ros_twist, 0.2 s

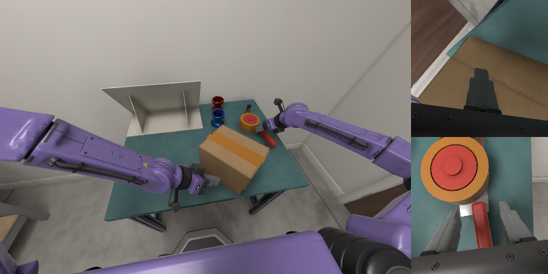R 574 -379 56, 52 11 -85, 20 -98 0, 60. L 314 -74 96, 8 -78 -62, 82 41 -41, 0. Base. Head -8 50. Camera 127 -12 571, 64 -9 -77, -14 -99 0

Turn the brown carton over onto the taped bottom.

right_twist: {linear: {x: -0.062, y: 0.067, z: 0.086}, angular: {x: 0.33, y: 0.93, z: -0.47}}
right_gripper: {position: 0.022}
left_twist: {linear: {x: 0.000, y: 0.000, z: 0.000}, angular: {x: 0.00, y: 0.00, z: 0.00}}
left_gripper: {position: 0.000}
cmd_vel: {linear: {x: 0.000, y: 0.000}, angular: {z: 0.00}}
head: {pan: 0.00, tilt: 0.00}
